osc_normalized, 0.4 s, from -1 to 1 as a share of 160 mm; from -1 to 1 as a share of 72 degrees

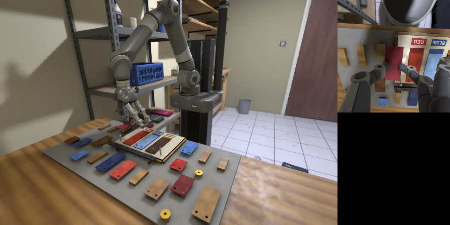R 500 -123 93, -1 -1 -100, -1 100 -1, 22, tips 0 -22 176, 30 119 162, 0 24 179, -30 122 159. Base. Camera 1014 457 408, -79 -51 -35, -53 85 -3

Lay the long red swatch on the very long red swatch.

[0.211, 0.402, -0.007, -0.001, 0.016, -0.001, 0.90, 0.000, 0.000, 0.000, 0.000, 0.000, 0.000, 0.000, 0.000, 0.000, 0.000, 0.007, -0.013, 0.000, 0.000, 0.000]
